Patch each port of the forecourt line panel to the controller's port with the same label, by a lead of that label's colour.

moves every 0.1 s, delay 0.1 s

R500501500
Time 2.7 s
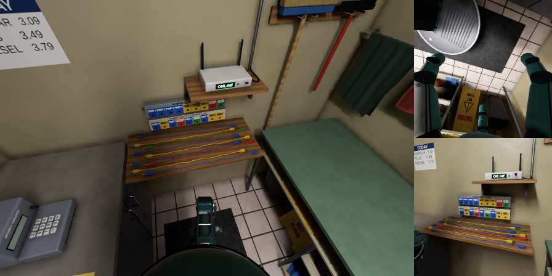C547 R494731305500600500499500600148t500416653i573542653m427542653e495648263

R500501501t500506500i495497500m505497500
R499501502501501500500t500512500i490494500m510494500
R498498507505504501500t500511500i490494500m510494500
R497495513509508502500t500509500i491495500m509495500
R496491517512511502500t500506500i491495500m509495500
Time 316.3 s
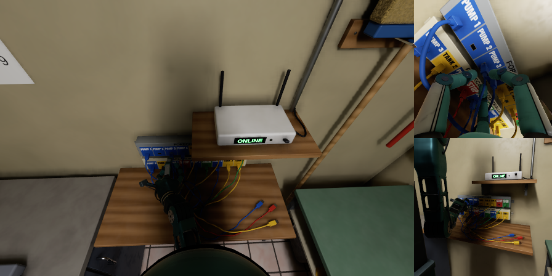C547 R459654359498509600586450506025t500479652i518511652m482510652e496650240

Rt500505500i496498500m504498500
Rt500505500i496498500m504497500
Rt500505500i496498500m504497500
Rt500505500i496497500m505497500
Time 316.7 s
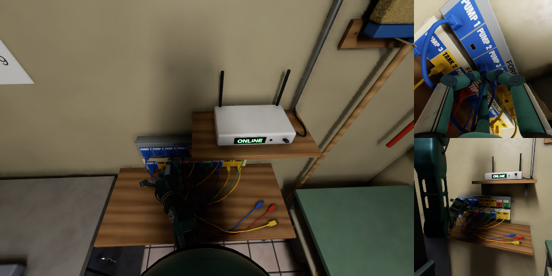C547 R459654359498509600586450506014t500486652i514508653m487508653e496650240

Ri496497500
Rt500502499i496498498m504498498
Rt500508496i489494494m511494494
Rt500503500i496498500m503498500
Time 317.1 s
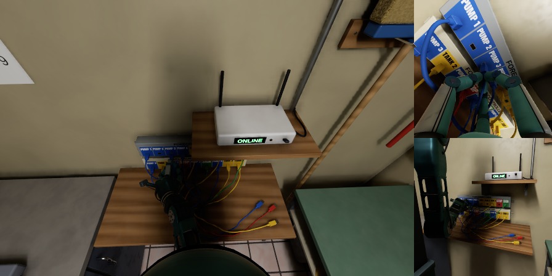C547 R459653359498508600586450506004t500490652i510506652m491505652e496650240

Rt500502502m501500501
Rt500502501i501501500m499501500
Rt500505500
Rt500506500
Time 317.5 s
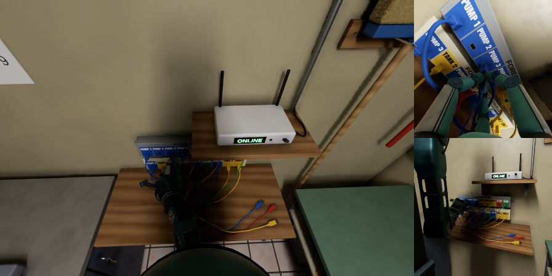C547 R459654359498508600586450506003t500493653i510506653m490506653e496650240

Rt500506500
Rt500505497i492495496m508495496
Rt500505496i490494496m510494496
hold
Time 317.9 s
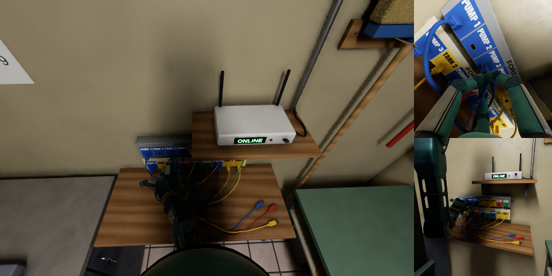C547 R459653359498508600586450506000t500497653i510506652m491505652e496650240

hold
hold
Rt500500498i497498497m503498497
Rt500490500i504502499m496503499
Rt500483500i509505500m490506500
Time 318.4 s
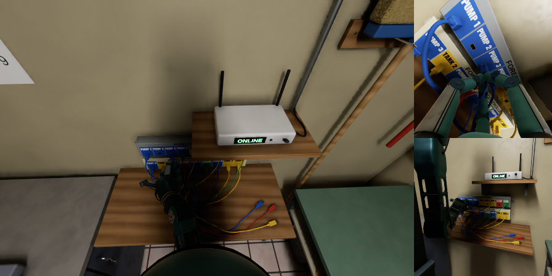C547 R459653359498508600586450506001t500495652i509505652m491505652e496650240

Rt500485501i509505501m490506501
Ri507504501
Rm497502500
hold
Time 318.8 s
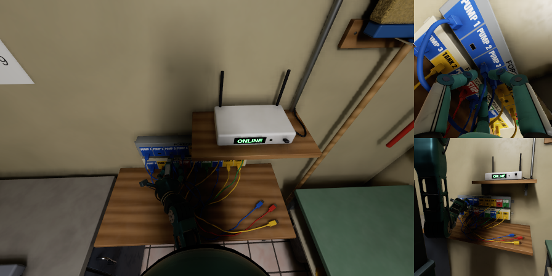C547 R459653359498508600586450506026t500479653i518511653m481511653e496650240

R500501500
hold
R500501499
hold
R501501500
hold
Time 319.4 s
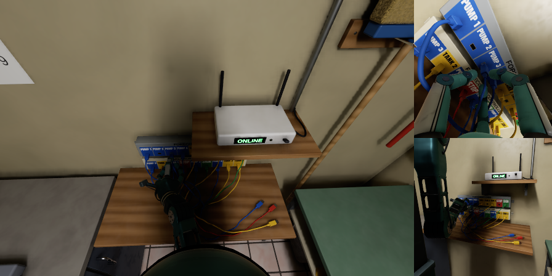C547 R459653358498509600586450506027t500479653i519511653m481511652e496650240

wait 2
Rt500506500i495497500m504498501
hold
Rt500506500i495497500m504497500
Rt500506500i495497500m506497500
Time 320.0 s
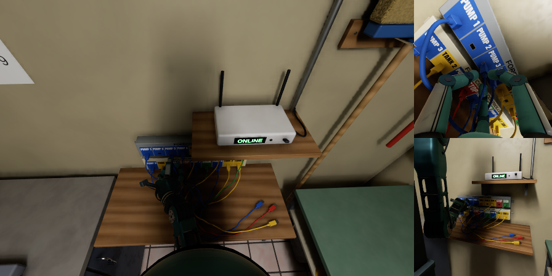C547 R460653359498509600586450506020t500483653i516509653m483510653e496650240

Rt500505500i495497500m505497500
Ri495497500m505497500
Rt500504498i495497497m505497497
Rt500501499i498499499m502499499
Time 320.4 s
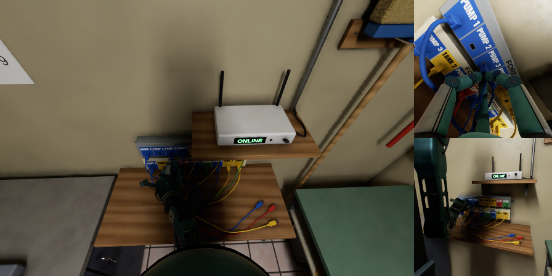C547 R460653359498509600586450506007t500489653i510506653m489506653e496650240

Rt500505500i495497500m505497500
Rt500503501i496498500m504498500
Rt500504500i500500499m505497499
R500501501t500505500m502499499
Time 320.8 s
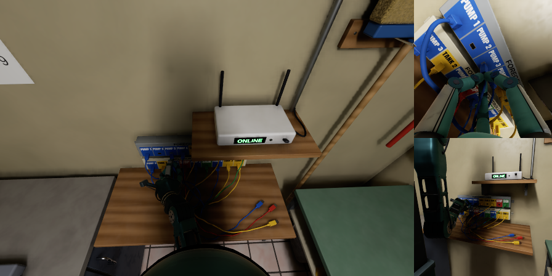C547 R460653358498509600586450506003t500493653i509505654m490506654e496650240

Rt500506500i500500499
Rt500502499i497498499m504497498
Rt500507495i487493494m515492492
Rt500506496i489494495m513493494
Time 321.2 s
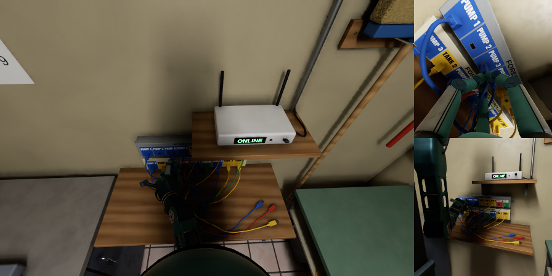C547 R460653358498509600586450506000t500496653i509505653m490505654e496650240

Rt500506497i491495496
R499501501
R495501502
R494502505m510494494
R495501508
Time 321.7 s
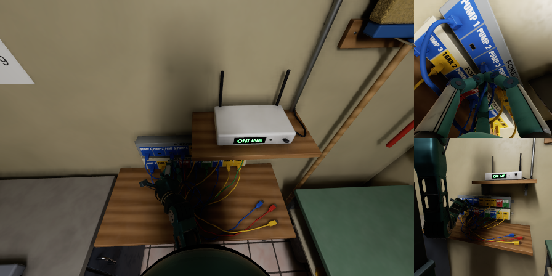C547 R459653359498509600586450506000t500496653i508505653m492505654e496650240

R497502511
R498502514
R499502517
R499500520
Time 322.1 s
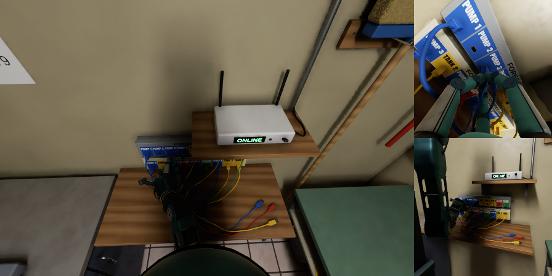C547 R458654361498509600586450506000t500497652i508505653m492505653e495650244

R500501520
hold
hold
R502501509
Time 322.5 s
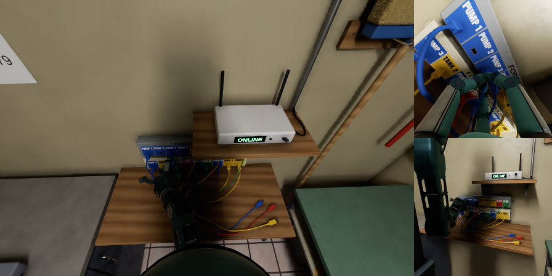C546 R458654363497509600586450507000t500497652i508505653m492505653e495650246

R502501503m510494495
R502501500t500499499i496498497m505497497
R503500498t500489500i504503499m496502498
R503500497t500483500i510506499m490506499
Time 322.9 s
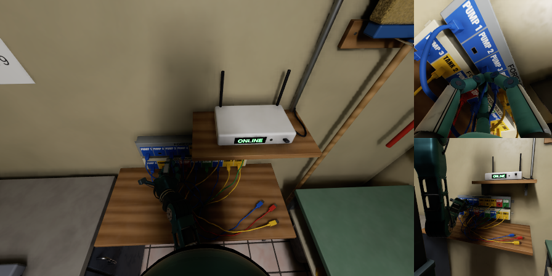C547 R458654360497509600586450507000t500496652i508505653m492505653e496650242

R503500495t500485501i510506501m490506500
R502501490i508505501
R500502487i503502500
R500500481i501500500
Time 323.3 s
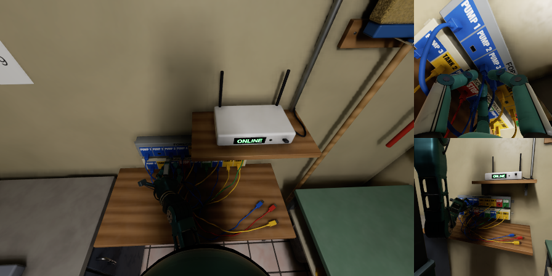C547 R458653358498508600586450506025t500479653i518510652m482510653e496650240

R500499476t500497500i502501500m498501500
R502497480500501500500
R505495487499502500500
R513489489497506500500
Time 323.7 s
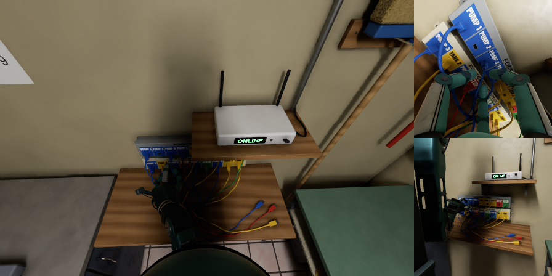C547 R459652350498509600586450506030t500477653i520511652m480512653e499649233

R522486487494510500500
R531487487492514501500t500501500
R537491489492516501500
R540494492492516501500
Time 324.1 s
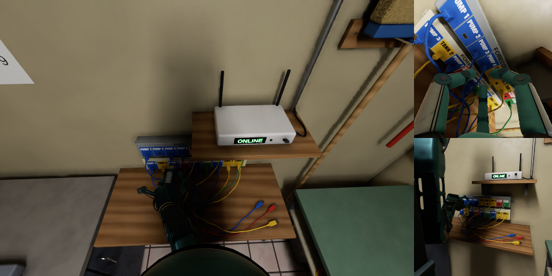C547 R467647345510516598587451499031t500476653i521512652m480512653e501649229

R541497493491516502500
R542499493491517503500
R542501493491517503500
R543503492492516503500
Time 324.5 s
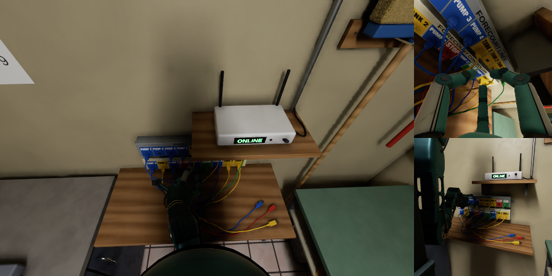C547 R484646341531528591587452485030t500477653i521512652m480512653e500649229

R543504491492516503500
R544506490492517504500
R544508489492517505500
R545511488493516505500
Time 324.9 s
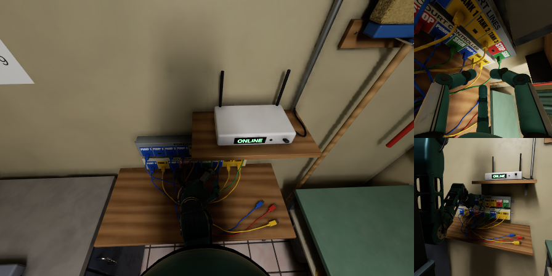C547 R502647337549540578584454471030t500477653i521512652m480512653e497649230

R545513486493516505500
R544515484493517505500
R543517481494517506500
R542521479495517506500
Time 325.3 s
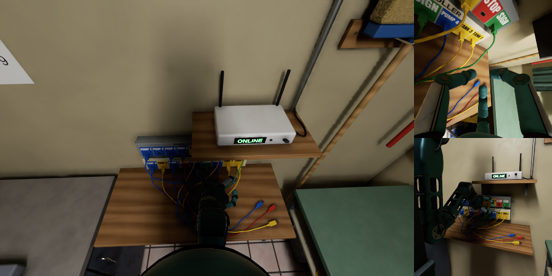C547 R521652330561552560579457457030t500477653i521512652m480512653e494649231

R541524477495516506500
R538527476496515506500
R536530474496515505500
R532533473497514504500
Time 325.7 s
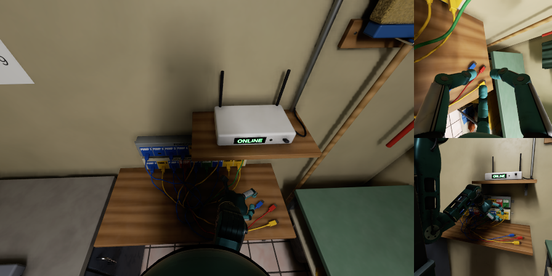C547 R538661320567561542572461442030t500477653i521512652m480512653e490649231

R528535473497512504500
R523537475498510504500
R519535480499508503500
R513525487499505501500
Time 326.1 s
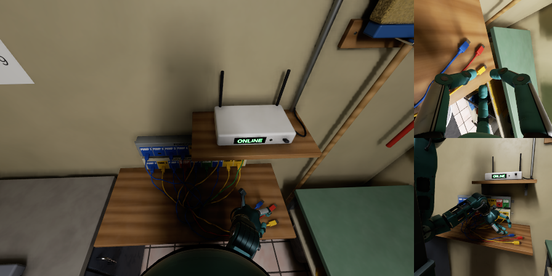C547 R550675309569567528563463432030t500477653i521512652m480512653e485648228

R507514494499503500500
R503506499500501500500
hold
hold
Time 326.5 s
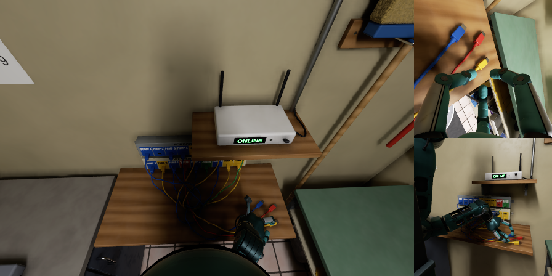C547 R554682305570568523560463429030t500477653i521512652m480512653e483648228

hold
R501502501
R504503503
R511506507
R518508511
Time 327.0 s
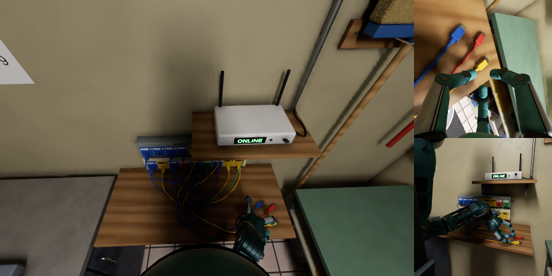C547 R554683306570568524560463429030t500477653i521512652m480512653e484648229

R519511512
R516512510
R510513506
R505511502
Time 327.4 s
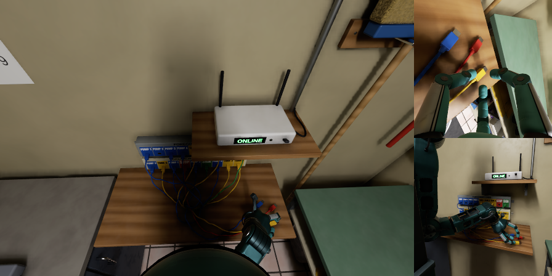C547 R561687310569568524560463429030t500477653i521512652m480512653e488649235

R501508500
R501505500t500503500i498499500m503498500
Rt500505500i496498500m505497500
R500504500t500505500i496498500
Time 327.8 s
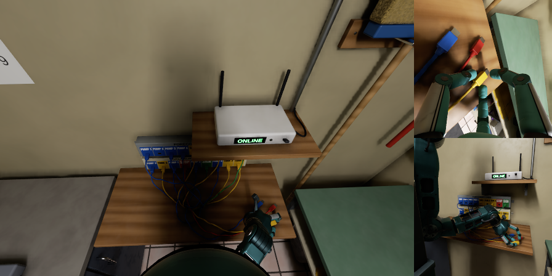C547 R563689311570568524560463429029t500478653i520512652m480512653e489649236

R500504500t500505500i496498500m505497500
Rt500505500i496498500m505497500
R500503499500500501500t500499500i496498500m501500499
Ri496497500m500500499
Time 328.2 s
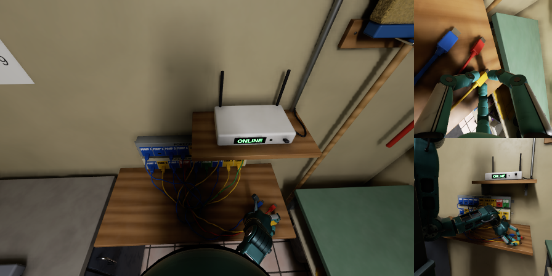C547 R563690311570568524560463429018t500484653i516509653m485509653e489649236

Ri496497500
Ri495497500
Ri495497500
Ri495497500
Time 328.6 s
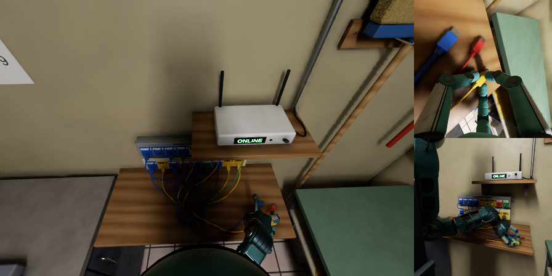C547 R563690311569568524560464429015t500483652i511506653m484509653e489649236

Ri495497500
Rt500501499i497498498m503498498
Rt500505498i494496495m508495496
Rt500509496i489494492m512493494
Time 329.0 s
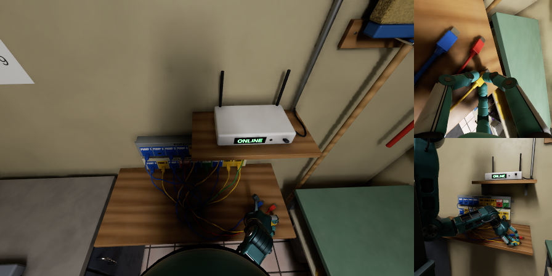C547 R563690311569568524560464429012t500483652i507504653m485509652e489649236

Rt500509496m512493494
hold
R499501500
R499499500i492495495
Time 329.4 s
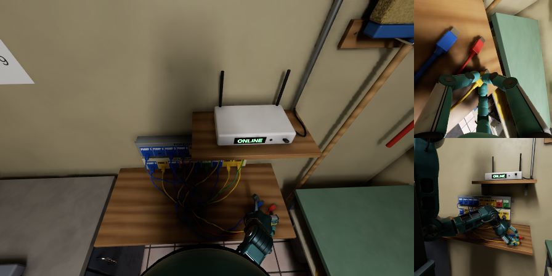C547 R563690311569568524560464429009t500484652i505503651m486508652e489649236

R500494500t500509496i493496496m511493494
R500489500t500507497i496498498m510494495
R500486501t500506498i499499500m508495496
R500486500i500499500m508494496
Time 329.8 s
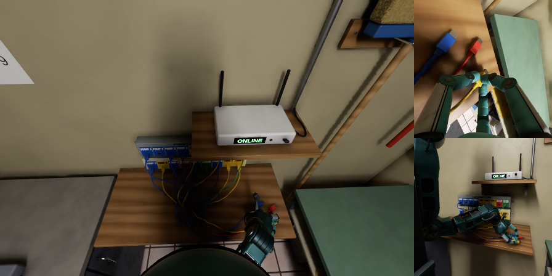C547 R563686310569568524560464429007t500484652i503502650m486508652e489649236

R500488500t500506497m508494496
R501492500m508494496
R500496501t500507497m508493496
Ri500499500m508493495
